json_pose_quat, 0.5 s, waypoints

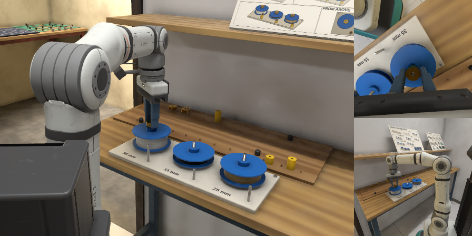R 443 -136 80, 0 0 -100, 93 37 0, 31. Base. Camera -397 -123 438, 92 -9 -38, -9 -100 3
{"arm": {"position": [0.443, -0.136, 0.080], "rotation": [0.002, -0.561, -0.828, 0.000], "gripper": 0.031}, "base": [0.000, 0.000, 0.000]}

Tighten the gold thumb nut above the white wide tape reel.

{"arm": {"rotation": [0.001, -0.908, -0.419, -0.001], "gripper": 0.019}}
